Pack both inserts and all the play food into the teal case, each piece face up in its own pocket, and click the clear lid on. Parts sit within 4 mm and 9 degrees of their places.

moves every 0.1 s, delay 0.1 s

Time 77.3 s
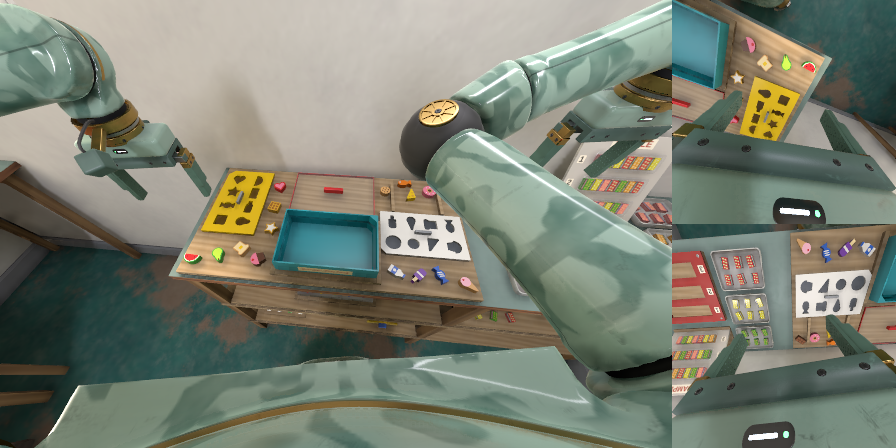C556 R594569322499600500400499493110e529542308 L419581322500600499400500493110e372528269

L486502503
hold
hold
L501499500
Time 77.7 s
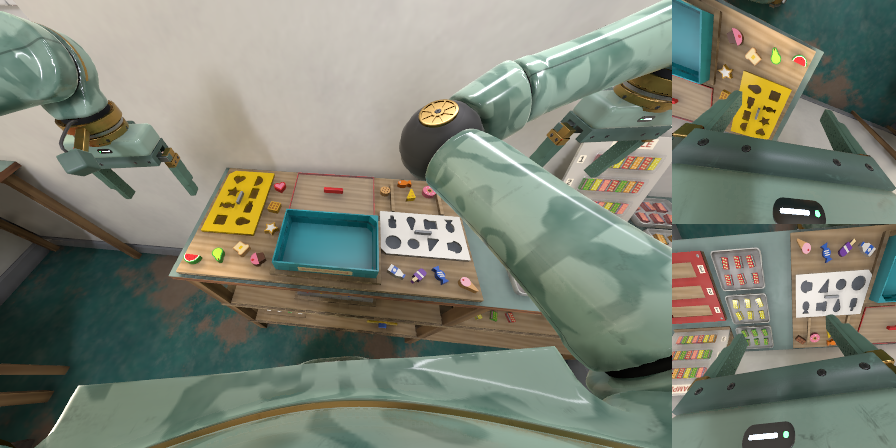C556 R594569322499600500400499493110e529542308 L414582323500600500400500493110e370530266

hold
hold
L501498500
hold
hold
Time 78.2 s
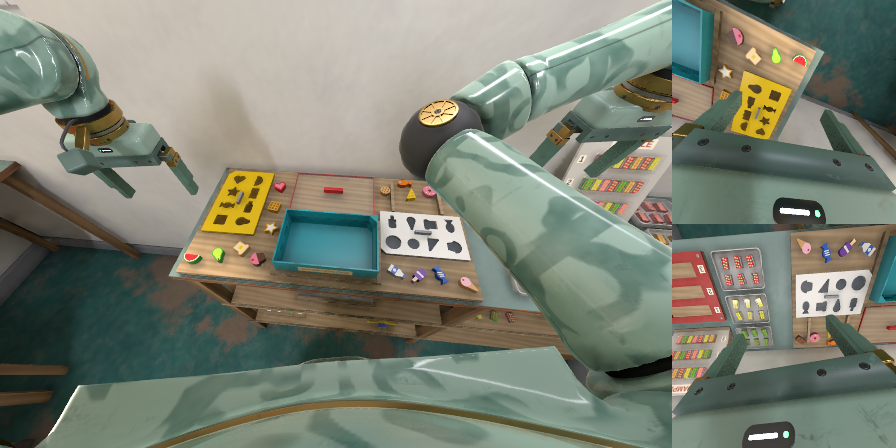C556 R594569322499600500400499493110e529543308 L414582324500600500400500493110e370530266

L500500499
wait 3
R502498499500502499500
R504496499500504497500
R506494498499505496500
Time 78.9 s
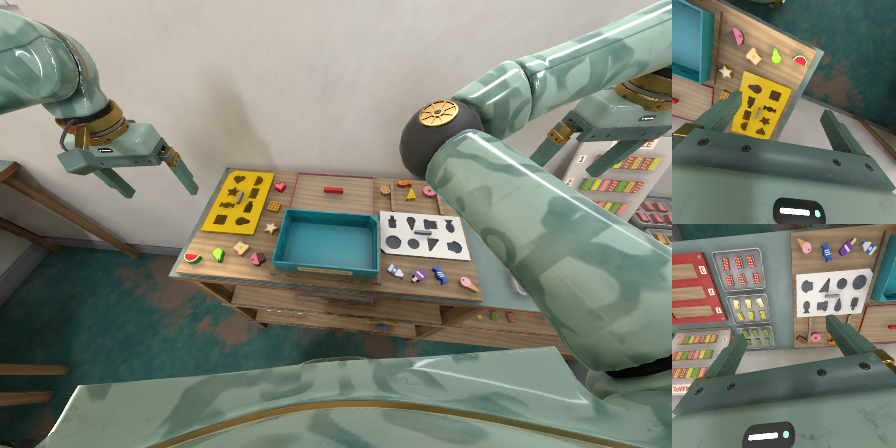C556 R594569322500600500400500495110e529543308 L414582324500600500400500493110e370530266

R508492497499506495500
R509490497499508493500
R510488497499510492500
R511486497499512491500
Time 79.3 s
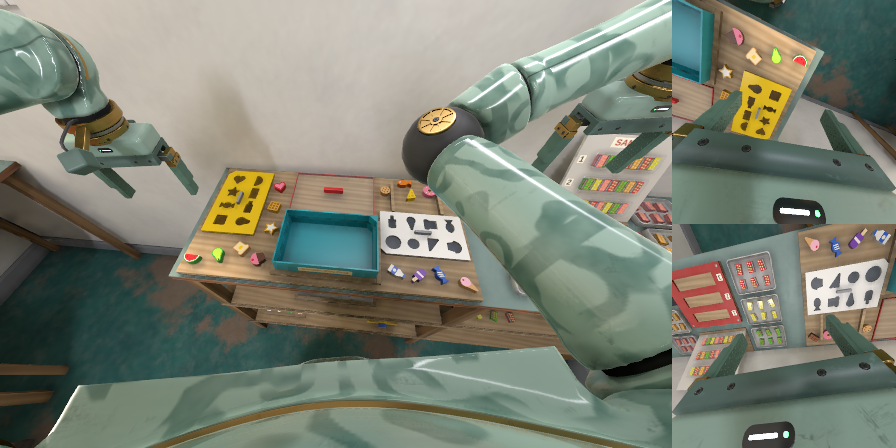C556 R598566321509600498401509506110e530545309 L414582324500600500400500493110e370530266

R512484496500514489500
R513482495500515487500
R512480495500516486500
R511477496501517484500e506511500
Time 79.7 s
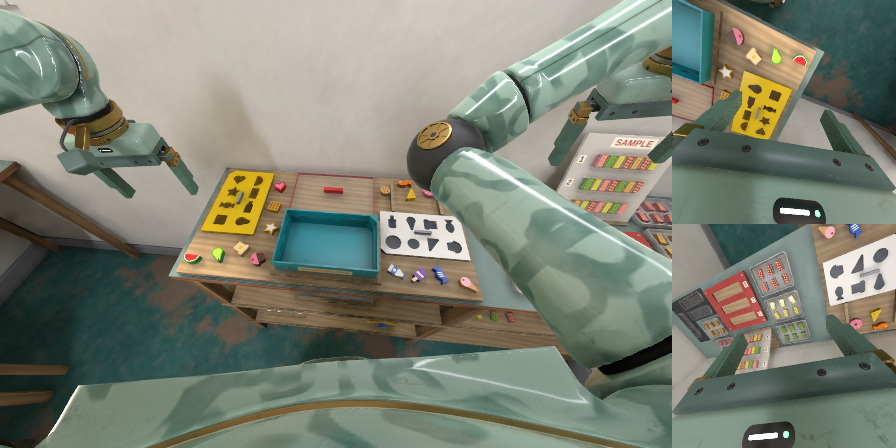C556 R603558320524597494407525525110e533549309 L414582324500600500400500493110e370530266

R509475496502518482500e505512499
R507473496503518481500e507514499
R505472496505519479500e509516499
R502470497506519477500e509518498
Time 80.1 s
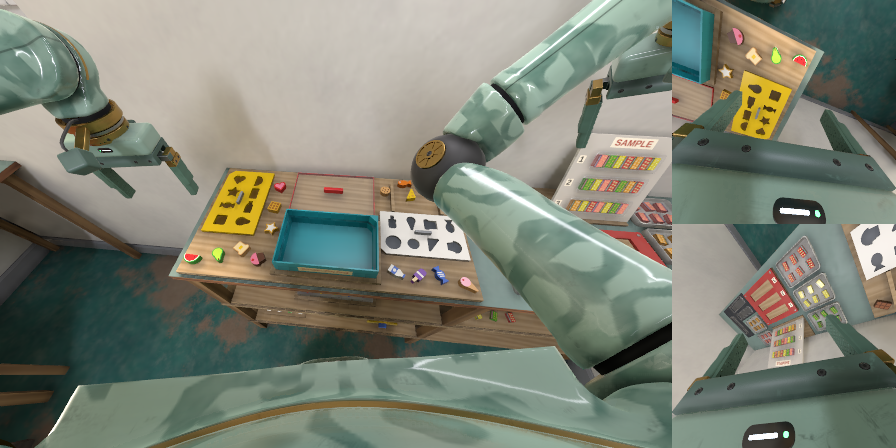C556 R606548318546588487426546549110e536554309 L414582324500600500400500493110e370530266

R498469498508519475500e510519497
R493469499509519473500e511520496
R488470501511518472500e511521495
R483471502513516470500e511522494
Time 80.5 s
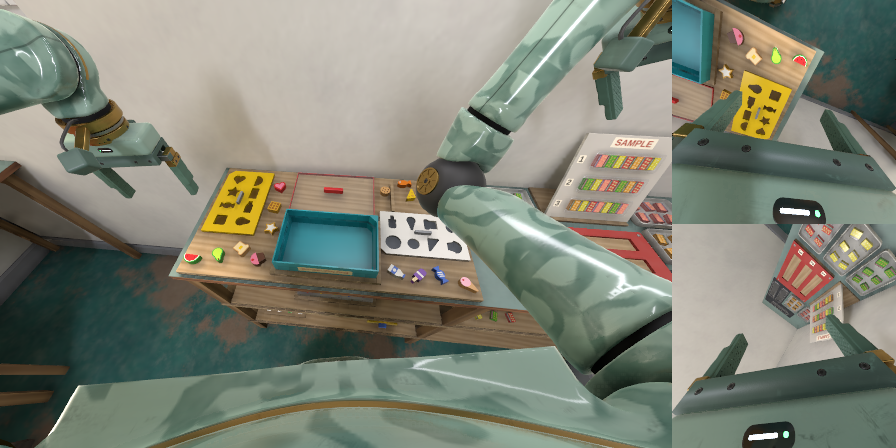C556 R605535318571567480464560571110e540561308 L414582324500600500400500493110e370530266

R477473504515513468500e511523493
R471476505517511467500e512524491
R465480507519507466500e513524490
R461485509519502466500e515524489
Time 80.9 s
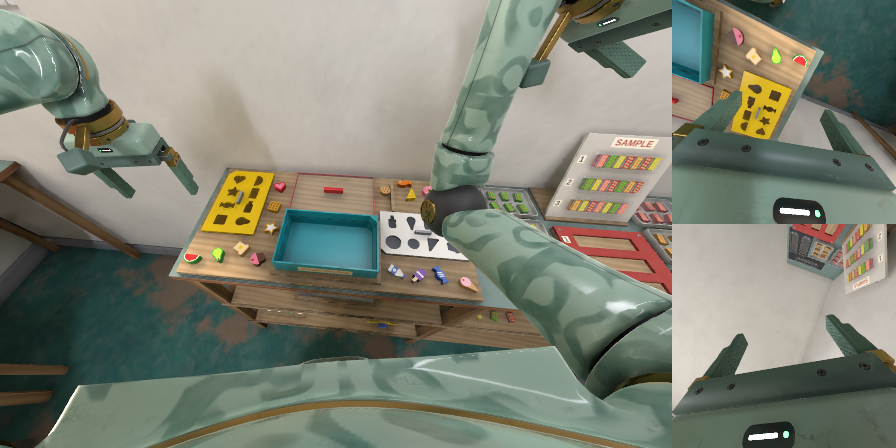C556 R594524320591533476505548587110e544571305 L414582324500600500400500493110e370530266

R458490513517495467500e518524489
R458495520513487469500e522521489
R459502528505479473500e527518490
R460509538494472476500e533514491
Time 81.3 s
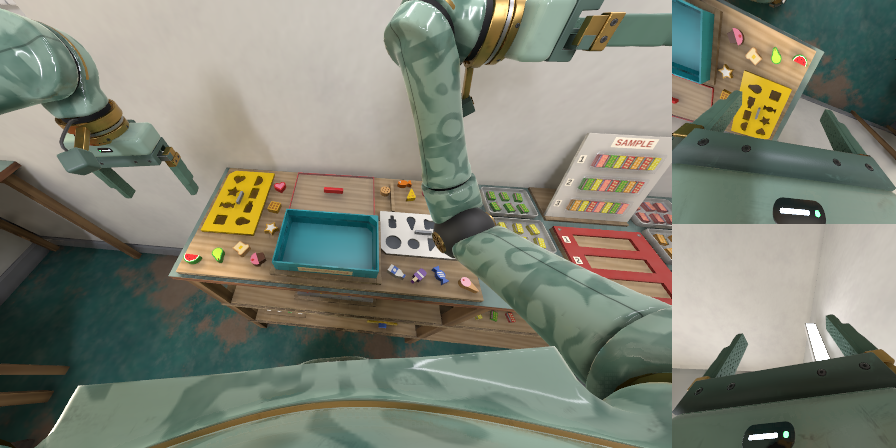C556 R576520327599492491511522597110e551581300 L414582324500600500400500493110e370530266

R461519546481468478500e538509492
R462530548471469479500
R464542546464472478500
R468553540459476475500
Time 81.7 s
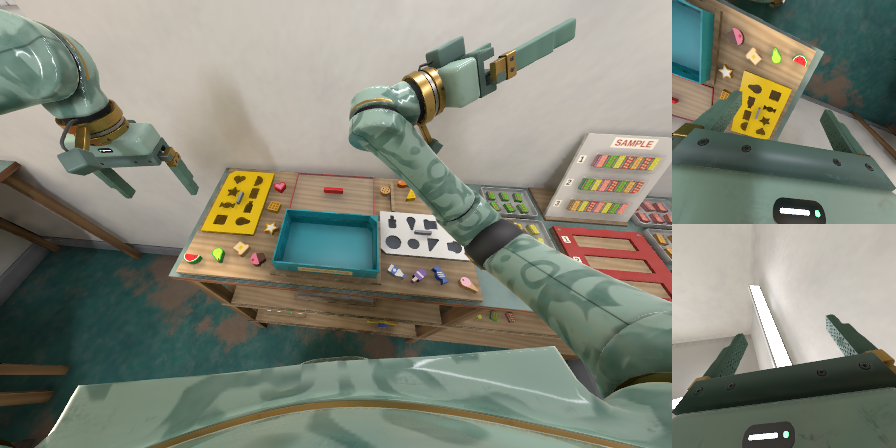C556 R559530346586466539481551584110e566585297 L414582324500600500400500493110e370530266

R478564531455482469500
R496560519457491459500e559485488
R519532504470501449500e566474486
R536487490491512443500e566465482
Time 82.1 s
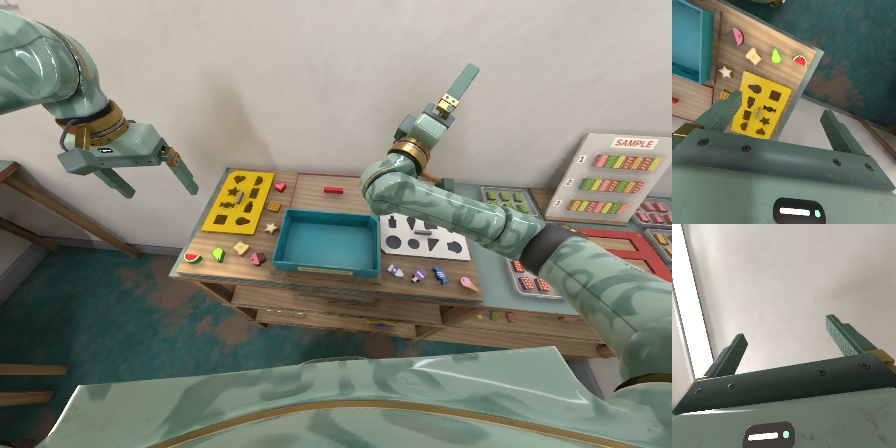C556 R553553357556465575507593537110e586582292 L414582324500600500400500493110e370530266

R537447474511520438500e562460478
R525426455525526435500e557456474
R509429438533530435500e551456468
R494445428538534436500e545457461
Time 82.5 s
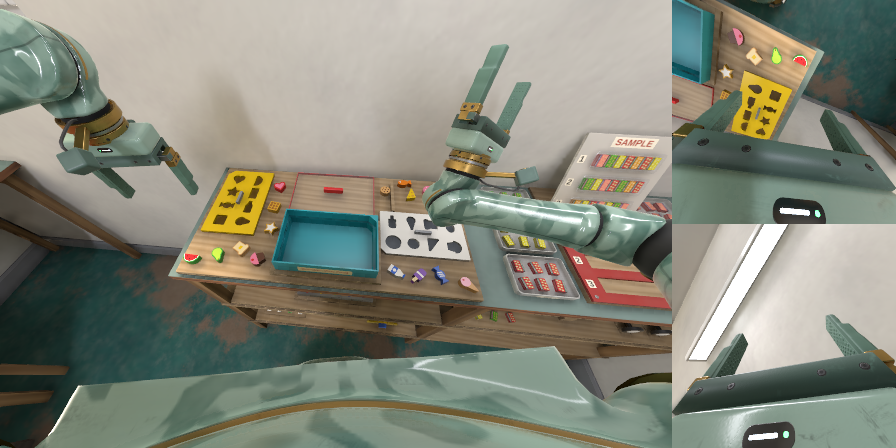C556 R565532343522416550585541532110e613566283 L414581323500600500400500493110e370530266

R484469426541536438500e539458456
R480495429543537441500e533460451
R481520437545537444500e527463447
R486539447546534446500
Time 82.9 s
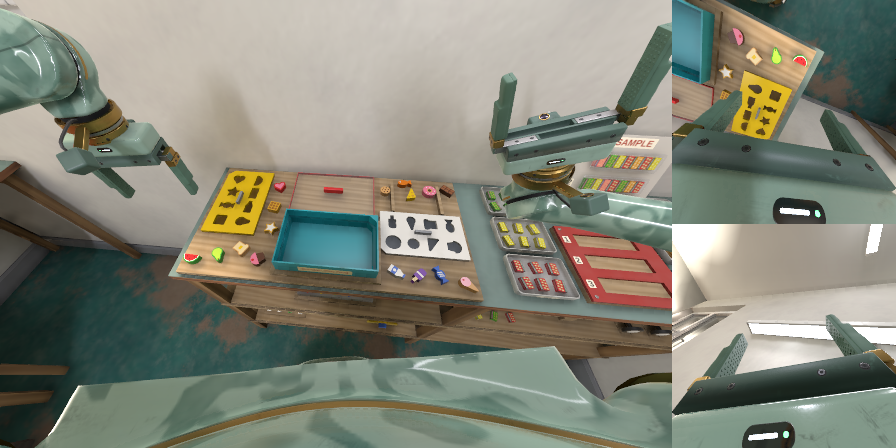C556 R559523314453412503586453478110e630548265 L414581324500600500400500493110e370530266

R492552457545527450500
R496557466542517456500
R499558474537507461500
R499555480531498466500e501498486 Le501500500
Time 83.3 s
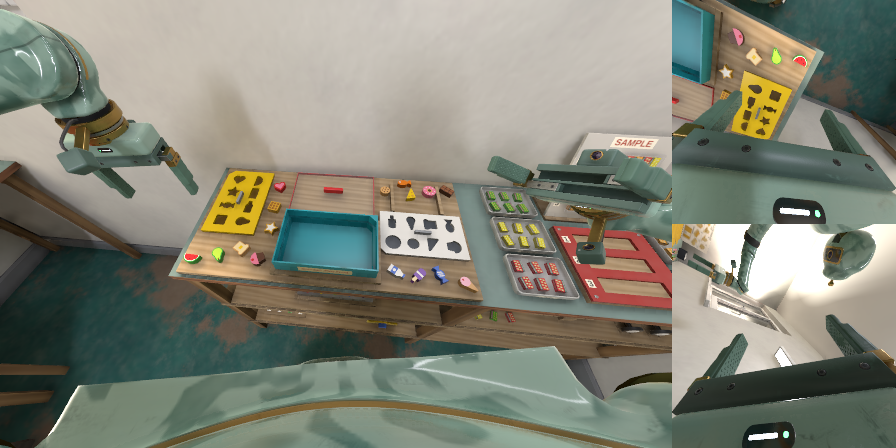C556 R556545297407465489530445422110e636537244 L414581324500600500400500493110e370530266

R499550486525491469500
R498545491519486472500
R499542496515484473500
R500539501512483473500
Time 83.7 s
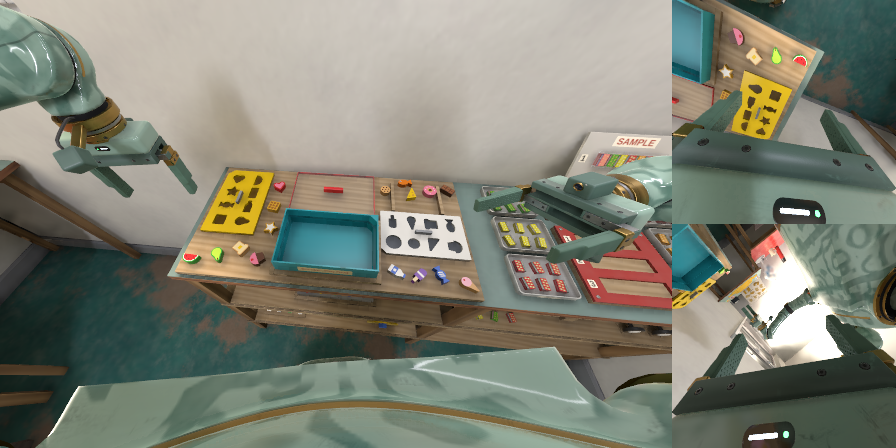C556 R556565292405512472522464409110e636536242 L414581323500600500400500493110e370529266

R502534507511484473500e495502531
R504530512510486473500e494498532 Le499501500
R507527517510489473500e492494533
R509523521510491473500e491494531
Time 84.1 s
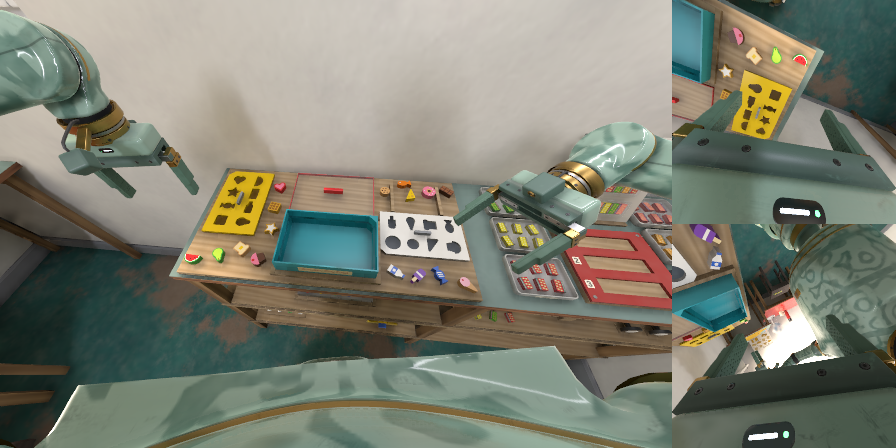C556 R557580296425551459528468409110e634539255 L414582324500600500400500493110e370529266

R510517525511493474500e491492527
R511513527512494476500e490491526
R511509529512496478500
R511505531512498479500
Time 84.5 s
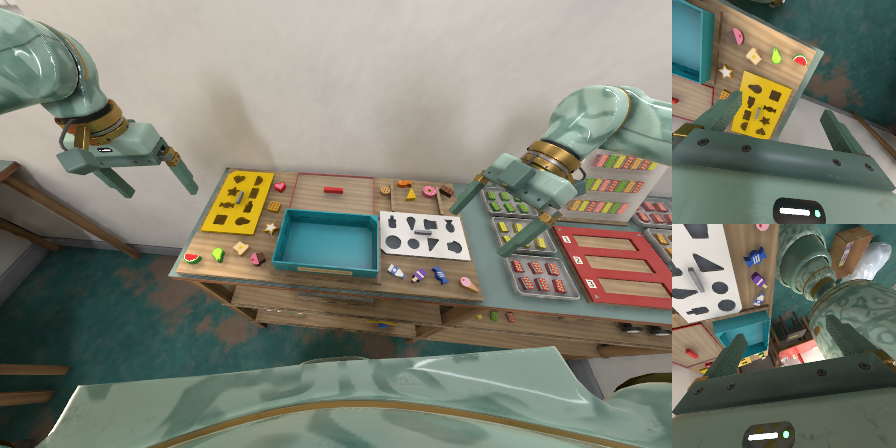C556 R561587307452580464526473407110e630535267 L414581324500600500400500493110e370530266

R510501531512499480500
R510498529512499482500
R509496528512500484500
R508494526511501486500
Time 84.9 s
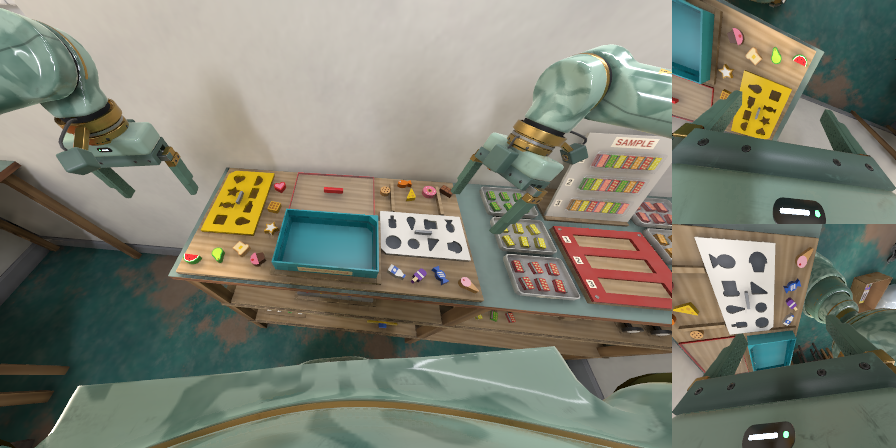C556 R565587319477595478521483404110e625531276 L414581323500600500400500493110e370530266

R506493524510501488500
R505492521509501490500
R504492518509501492500
R504493514507501493500
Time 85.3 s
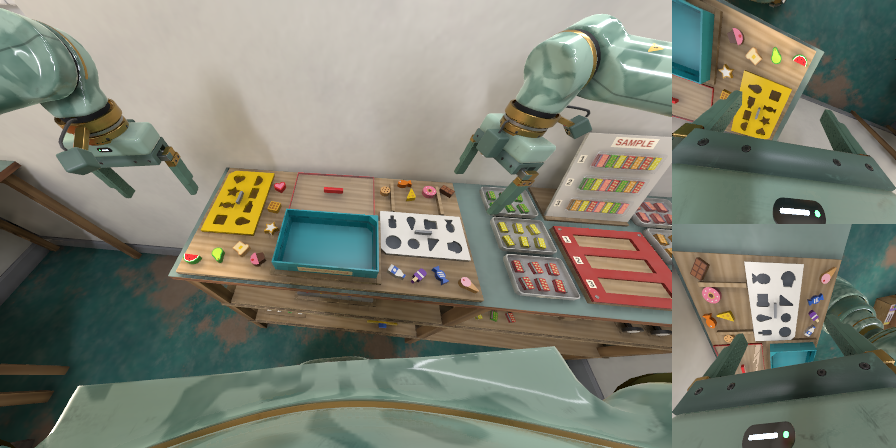C556 R568584329492599492518493402110e622527281 L414581323500600500400500493110e370530266

R503494511505500494500
R502495508504500496500
R501497505503500498500
hold
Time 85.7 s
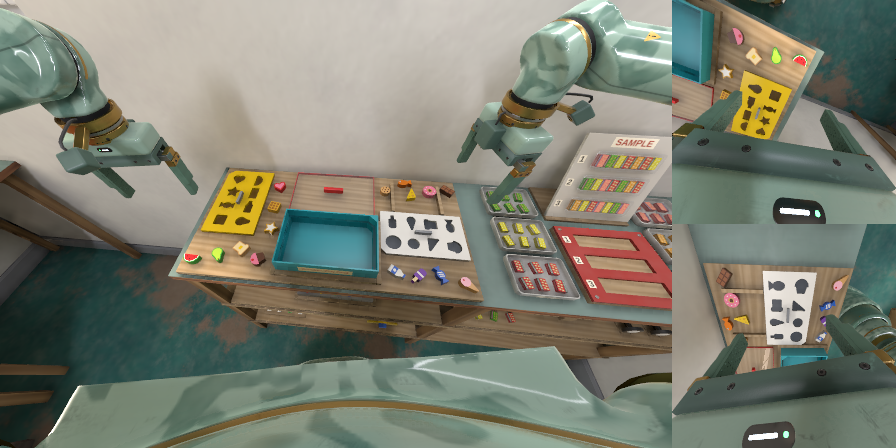C556 R569582334499600499517499401110e620525283 L414581323500600500400500493110e370530266

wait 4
R500499499
hold
hold
hold
B500505493
B500516477
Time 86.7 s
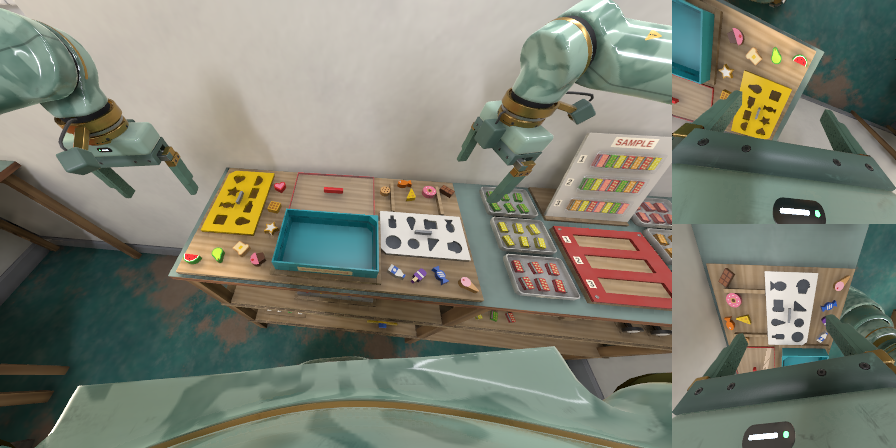C556 R569582334500600500517500401110e620525283 L414581323500600500400500493110e370530266

B501528459
B502535450
B502533453
B501523467
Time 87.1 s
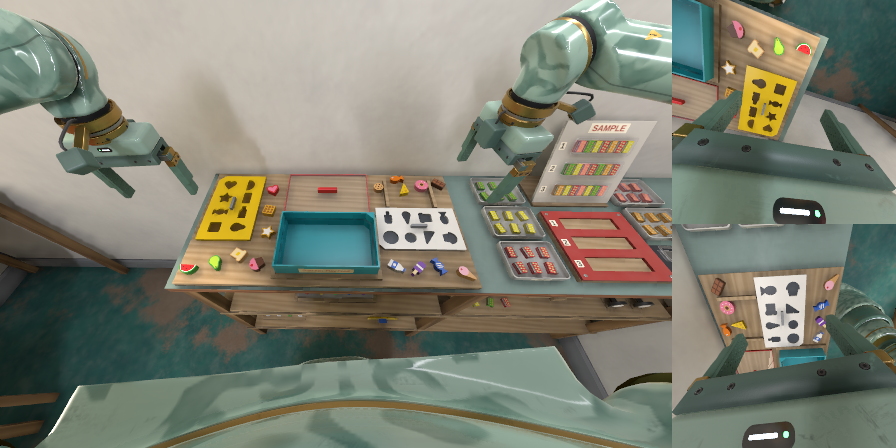C556 R569582334500600500517500401110e620525283 L414581324500600500400500493110e370530266

hold
hold
hold
hold
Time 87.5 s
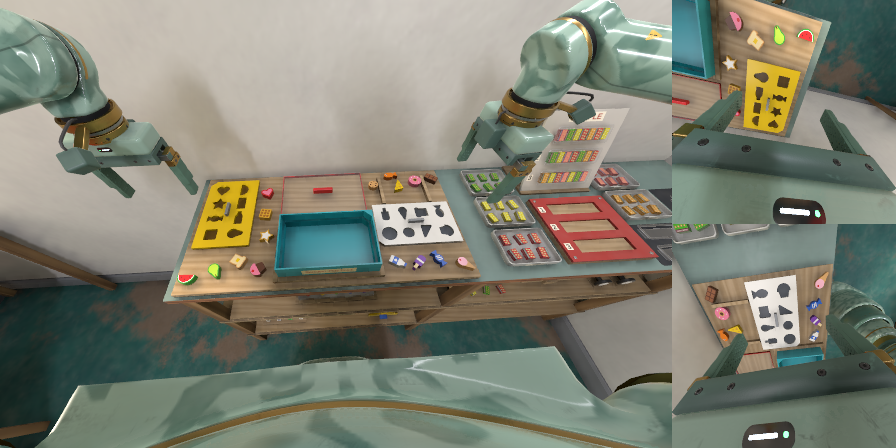C556 R569582334500600500517500401110e620525283 L414581324500600500400500493110e370530266

hold
hold
hold
hold
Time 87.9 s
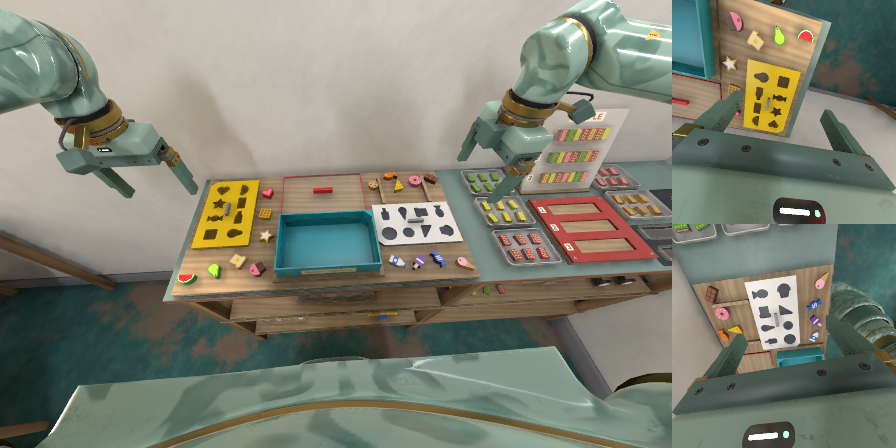C556 R569582334500600500517500401110e620525283 L414581324500600500400500493110e370530266

R500503500e501509501 L500503500e500504501
R499511500e502523503 L500511500e499512502
R500521500499500500500e503536505 L500520500e498522503
R500526501e503542505 L500526501499500500500e497528504
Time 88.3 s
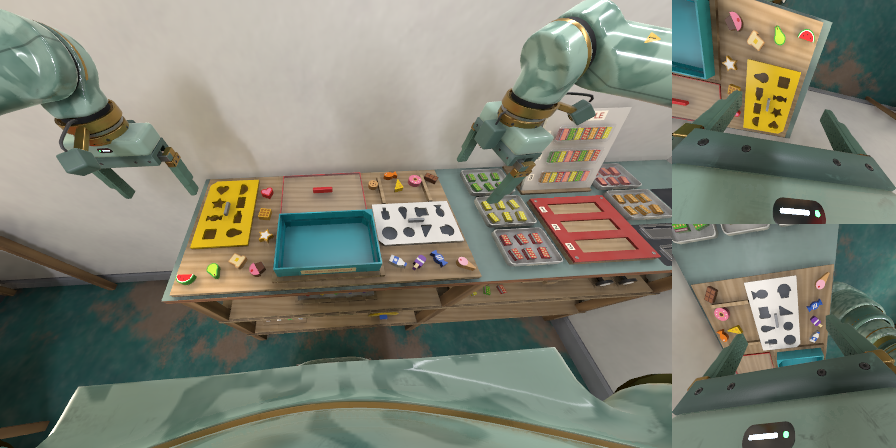C556 R569582334500600500517500401110e620527283 L414581323500600500400500493110e370530266

R500526500e503541504 L500526500e497528503
R500522499e503536503 L500522499e497524502
R500516498e502531503 L500515498501500500500e497520501
R500507499501500500500e502521502 L500507499e498512500
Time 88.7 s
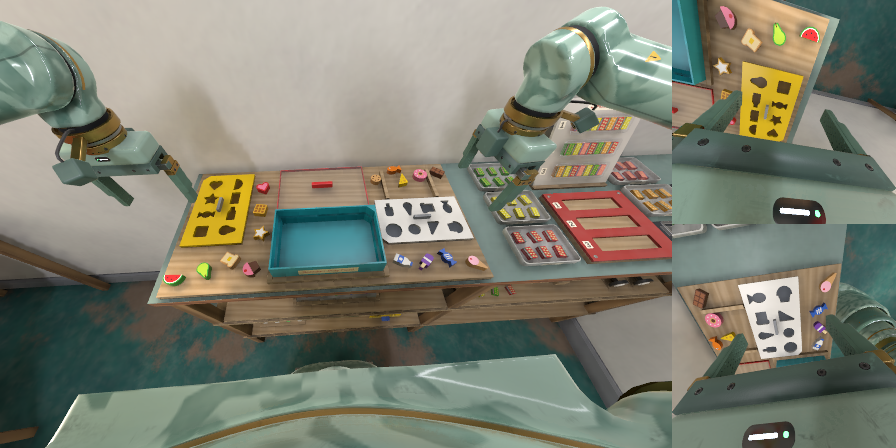C556 R569583330500600499517499401110e622534281 L415583319500600499400500493110e369532263

Re501510500 L500501499
R500498499
hold
hold
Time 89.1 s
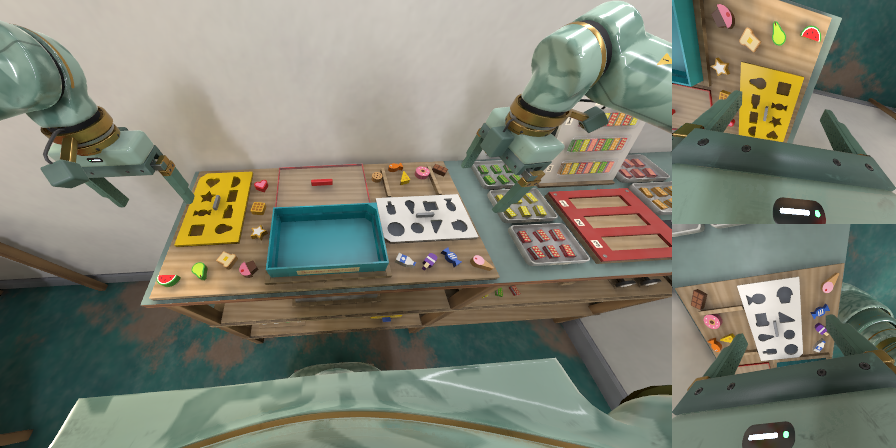C556 R569581328500600500517500401110e622537280 L415581318500600500400500494110e368531262

R497505501 L503505498500502500500
R494510502500501500460 L508510495500505500460
R489519503500502500460 L515520490500510500460
R485527505500503500460 L523529486500514500460
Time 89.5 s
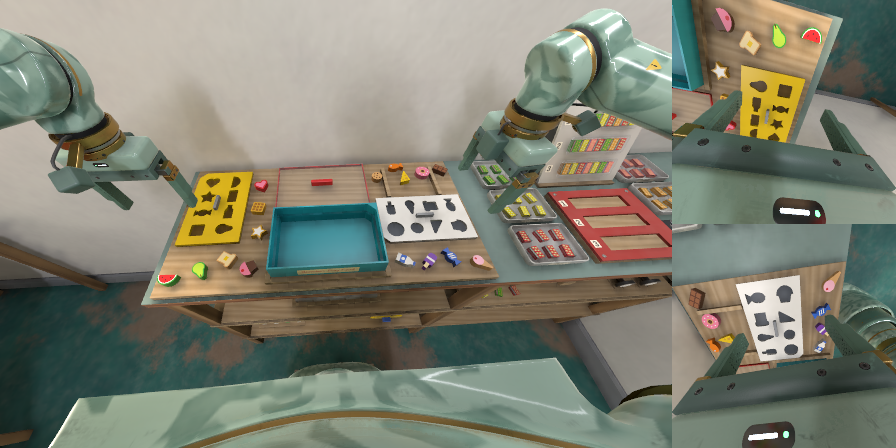C556 R568583329500600500516500401092e622538281 L416583317500600500400500497110e368532262

R479535508500504500460 L530536482500519500466
R476538509501505500470 L534539479500522500500
R477536508501504500500 L532538479500521499500
R481531507501503500500 L527534482500517499500
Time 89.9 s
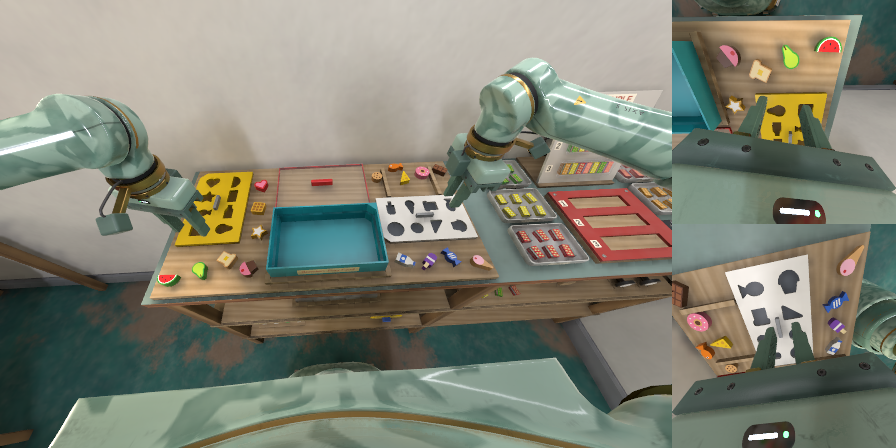C556 R560597332500600500511500401022e616545286 L428598310499600500402499522046e370539266

R486522504501503500500 L519524488500512500500
R491514502 L511515493500507500500
R496506501 L505506496
R499502500 L501502498500501499500
